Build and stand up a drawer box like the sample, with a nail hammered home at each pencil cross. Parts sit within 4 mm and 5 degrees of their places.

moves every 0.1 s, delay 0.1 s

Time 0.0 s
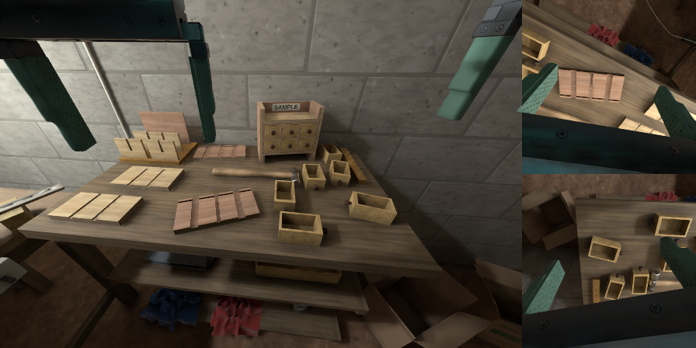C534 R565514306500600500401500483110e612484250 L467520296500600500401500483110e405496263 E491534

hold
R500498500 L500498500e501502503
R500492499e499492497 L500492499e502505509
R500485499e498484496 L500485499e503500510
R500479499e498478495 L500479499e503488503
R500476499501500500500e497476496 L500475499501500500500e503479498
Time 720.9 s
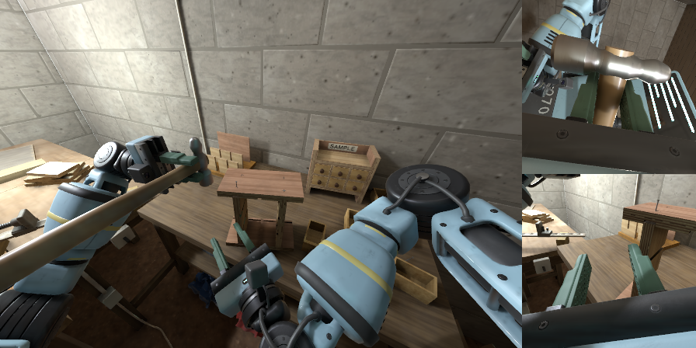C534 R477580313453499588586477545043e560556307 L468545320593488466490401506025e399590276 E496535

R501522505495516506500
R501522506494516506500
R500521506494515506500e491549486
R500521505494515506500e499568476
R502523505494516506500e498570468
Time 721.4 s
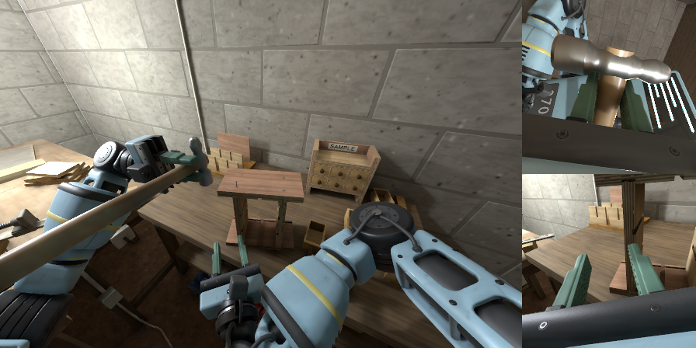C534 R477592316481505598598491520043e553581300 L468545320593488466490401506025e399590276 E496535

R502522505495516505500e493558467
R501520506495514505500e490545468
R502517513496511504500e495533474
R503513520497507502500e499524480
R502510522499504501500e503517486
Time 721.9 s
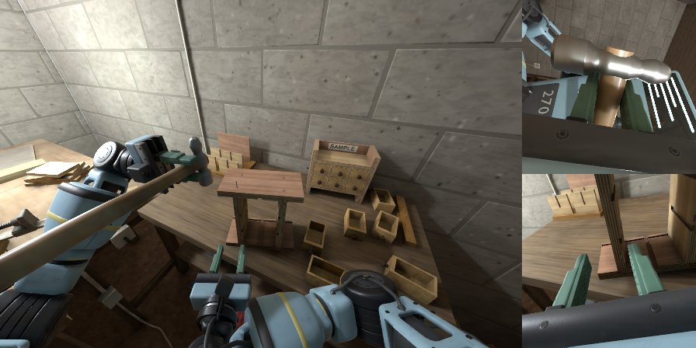C534 R478603322505514599600500494043e550604285 L468545320593488466490401506025e399591276 E496534

R501505519e504510490
R501501511e503505495
hold
hold
hold
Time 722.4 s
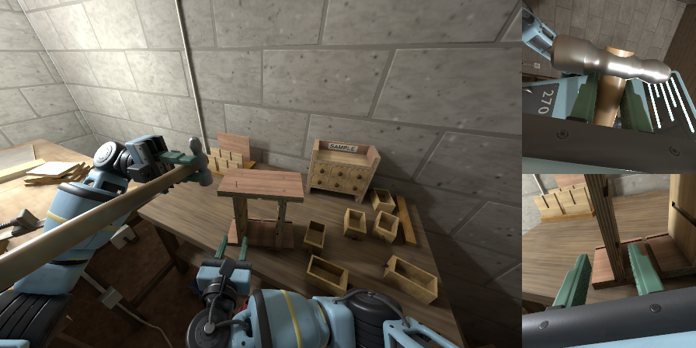C534 R479604328508515599600501492043e551607282 L468545320593488466490401506025e399590276 E496535

R501496505503500500500e501500499 L492503504501500501500
R502493511505501500500e502501499 L483508508502500502500
R503494518505502500500e502502498 L475516514502500503500
R504496523505501500500e503500501 L474524517502500503500
R504498525 L483534517502500503500
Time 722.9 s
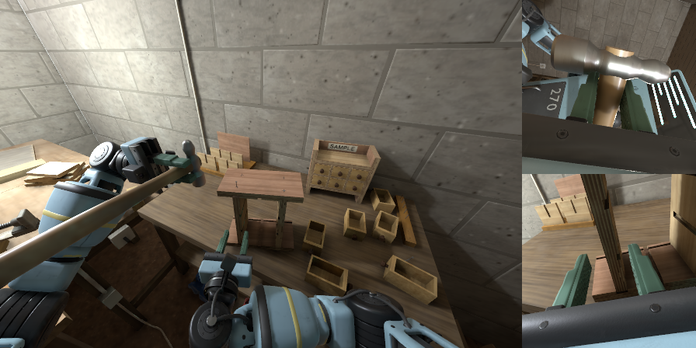C534 R480602335509507599600502490043e552607282 L458552326594493465494400503025e397588276 E496535

R503500523 L495544516
R502501518 L502549514
R502501512 L504548513e510508500
R501500506 L505546510e509506501
L505545507e510507500
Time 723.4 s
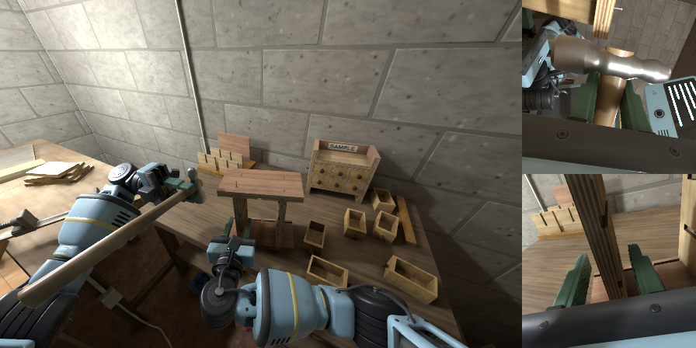C534 R481602344509506599600502491043e553605284 L457574332594494465495400502025e402592276 E496535

L506539504e510507499
L506532502e510507499
L504524500e514510499
L503517499e517511499
L501508498e512507499
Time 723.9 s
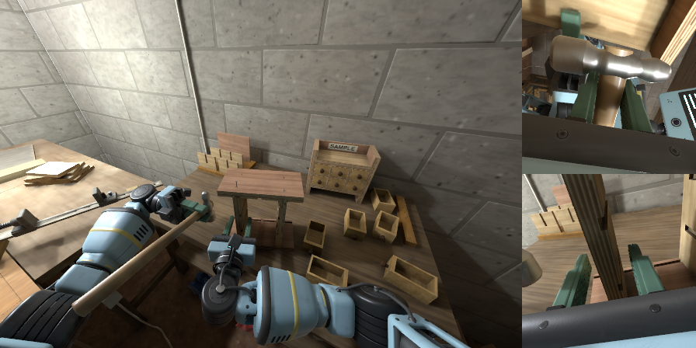C534 R481602344509507599600502491043e553605284 L460592334594495466496400504025e409597276 E496535

L500502498
hold
hold
hold
R500507500499501500500 L501498499503496498500
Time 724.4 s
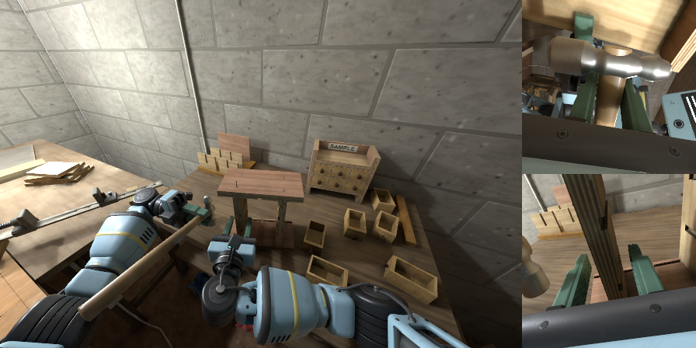C534 R481602344509506599600502491043e553605284 L460594334594495465497400505026e410597276 E496535

R500513500498501500500 L501498500503493498500
R499516500498500500500 L501498500501490499500
R500516500498500500500 L502497500500490499500
R501515500498500500500 L502499500500491499500
R500511500498500500500 L501499501500494500500
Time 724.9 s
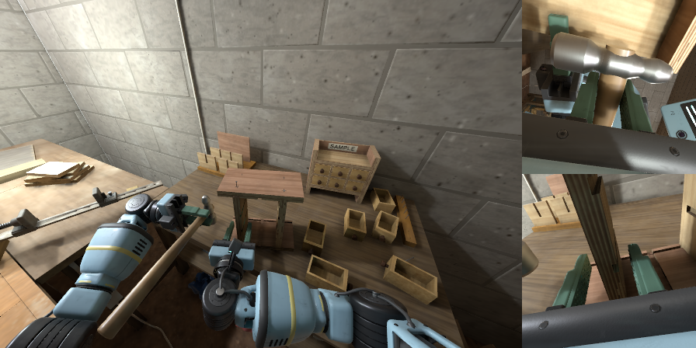C534 R481610344510510599599501490043e553607282 L461594334598494481494400501025e407605268 E496535

R500506500 L501499500499497500500
hold
hold
hold
R500500500500500500460
R500500500500500500460
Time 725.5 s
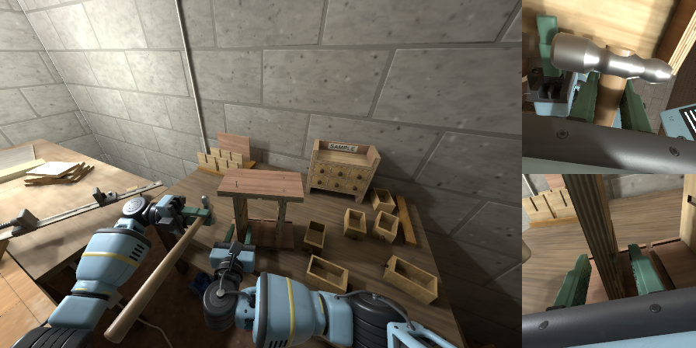C534 R481612344510511599599501490042e552608281 L461594334598494484494400502025e407606267 E496535

R501500500500500500464
hold
hold
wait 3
L510497500500500502500
L520495499500501504500
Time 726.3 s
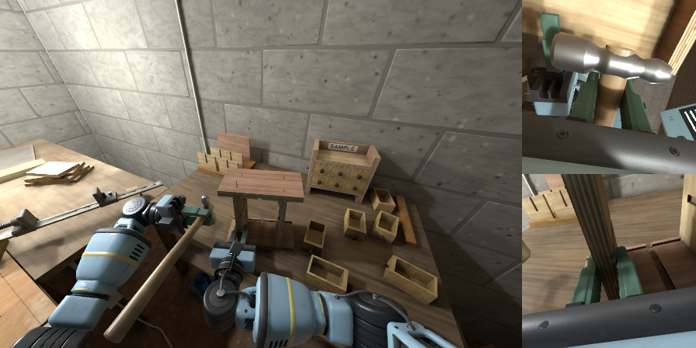C534 R481612344510511599599501490018e553608281 L462594334598494484495400502025e407606267 E496535

L527494498500501504500
L527495498500501503500
L522496498
L515497498
L508498499
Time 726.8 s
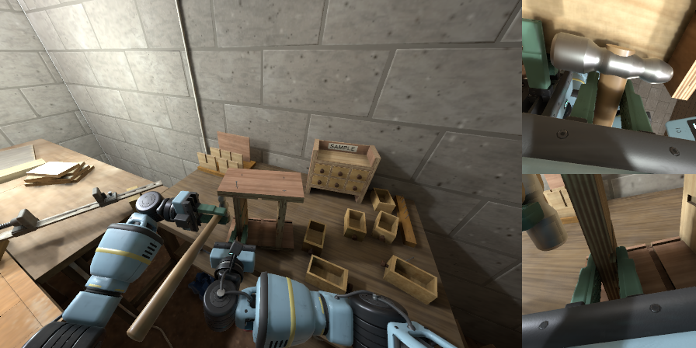C534 R481612344510511599599501490018e553608281 L474592334598500482500400501025e412606268 E496535

hold
hold
hold
hold
L500497500
L500496500
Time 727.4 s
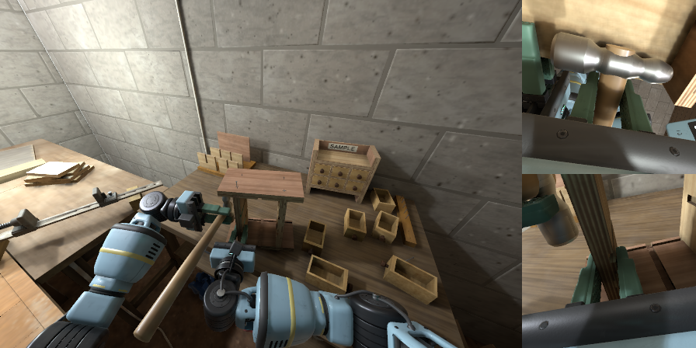C534 R481612344510511599599501490018e553608281 L476591333598499482500400501025e412606269 E496535

L500496500
L500496500
hold
L501497500
L501497499
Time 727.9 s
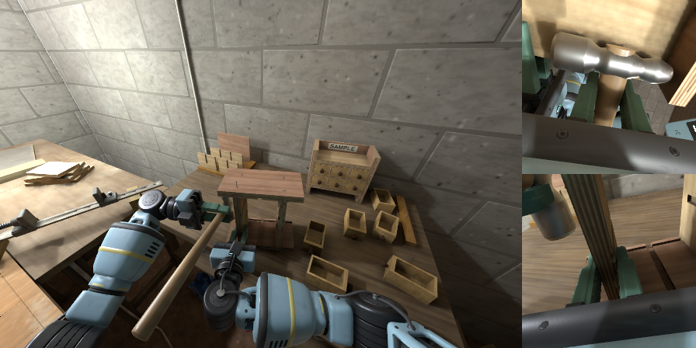C534 R481612344510511599599501490018e553608281 L476590334598499482500400501025e412606269 E496535

L500496499
L500497500
L500497500
L501497500
L500497500
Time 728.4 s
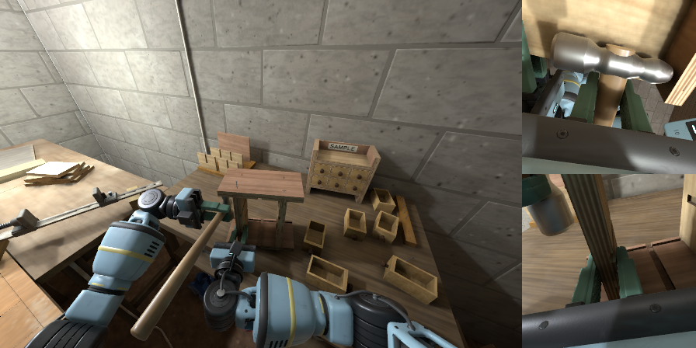C534 R481612344510511599599502490018e553608281 L476589333598500482500400502025e412606269 E496535

hold
R500500500 L500497500
hold
L500500500
hold
hold
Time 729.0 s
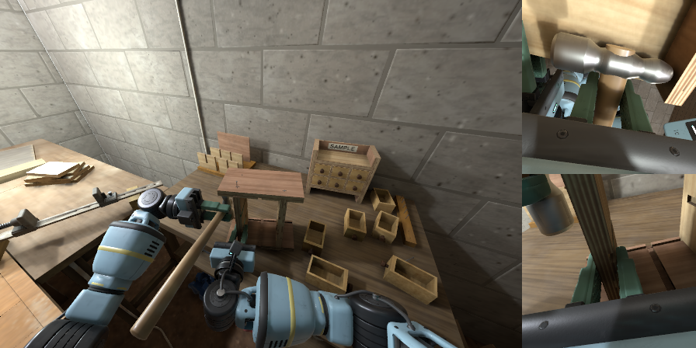C534 R481612344510511599599501490018e553608281 L476589333598499482500400501025e412606269 E496535

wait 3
L500498499
L500496499
L500495500
R500501500 L500495500
L500494500
R500503500 L500494500
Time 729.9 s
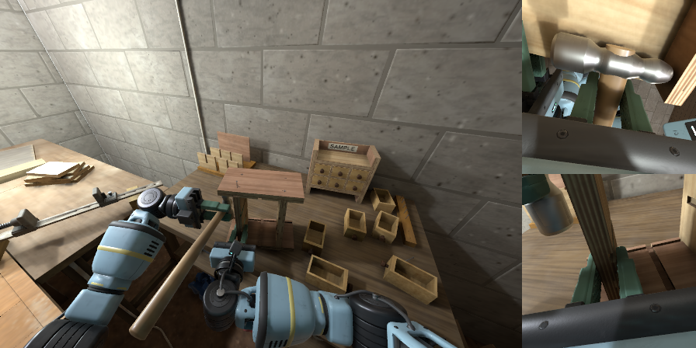C534 R481611344510511599599502490018e552608281 L476588333598500482500400502025e412606269 E496535

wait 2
R500506499
R500507499 L500495501
R500508499
R500509499
R500510499
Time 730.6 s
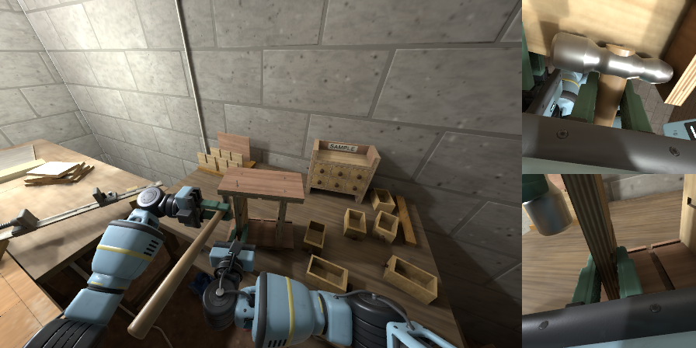C534 R481611345511510599599502489018e552608281 L476588333598500482501400503025e412606269 E496535

R500511498
R500511498
hold
hold
R500511498 L500493501
hold
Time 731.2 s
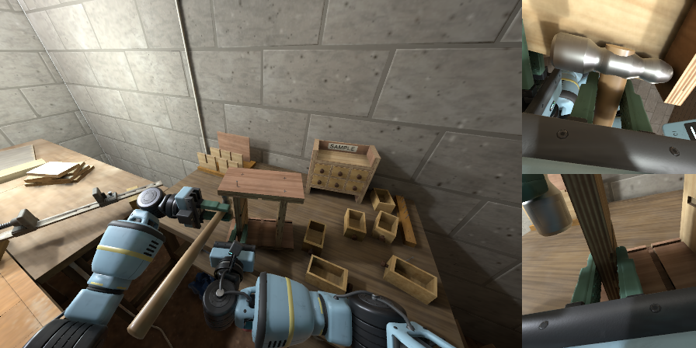C534 R481611345511509599599502489018e552608281 L476588333598500482501400503025e412606269 E496535

R500512498 L500492501
R500512498
R500512499 L501491501
R500512499
hold
